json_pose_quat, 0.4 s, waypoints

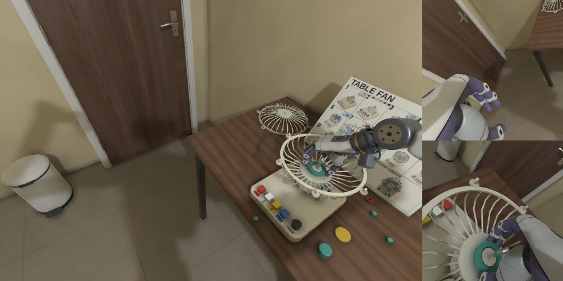R 587 -239 137, 0 -1 -100, 58 82 -1, 44, tips 15 17 124, 24 76 125, 7 76 125, -10 43 56, -22 42 51. L 280 450 426, 0 -1 -100, -100 0 0, 26, tips 15 -26 124, 24 -67 126, 6 -67 125, -10 -40 66, -22 -39 59. Base. Head 10 44. Camera 130 15 638, 71 13 -69, 17 -98 0
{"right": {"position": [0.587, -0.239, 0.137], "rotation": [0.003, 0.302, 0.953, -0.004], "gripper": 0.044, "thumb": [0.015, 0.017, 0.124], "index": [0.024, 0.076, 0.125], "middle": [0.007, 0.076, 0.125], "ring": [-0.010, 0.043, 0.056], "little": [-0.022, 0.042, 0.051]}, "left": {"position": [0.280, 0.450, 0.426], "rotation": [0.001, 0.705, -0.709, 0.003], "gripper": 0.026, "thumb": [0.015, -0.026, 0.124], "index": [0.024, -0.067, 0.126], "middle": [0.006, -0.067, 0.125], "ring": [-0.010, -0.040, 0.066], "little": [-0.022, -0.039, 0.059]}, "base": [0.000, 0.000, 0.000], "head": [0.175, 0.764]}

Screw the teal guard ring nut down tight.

{"right": {"position": [0.586, -0.239, 0.136], "rotation": [0.001, 0.563, 0.827, -0.003], "gripper": 0.030, "thumb": [0.016, 0.037, 0.120], "index": [0.023, 0.065, 0.124], "middle": [0.006, 0.066, 0.123], "ring": [-0.011, 0.044, 0.055]}, "left": {"gripper": 0.027, "middle": [0.006, -0.068, 0.125], "little": [-0.021, -0.039, 0.059]}}
